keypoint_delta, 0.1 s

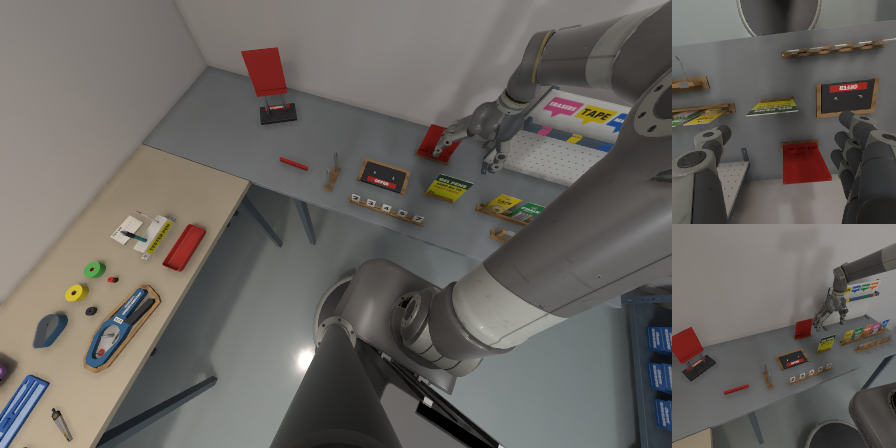R 395 555 439, -1 100 0, -87 -1 49, 142, tips 0 -84 177, 30 81 179, 0 81 179, -30 81 179. Base. Camera 817, 0 93 36, 100 0 0

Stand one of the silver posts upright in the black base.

R458510504485502512510499492t500508499i500490499m500490499r500490499
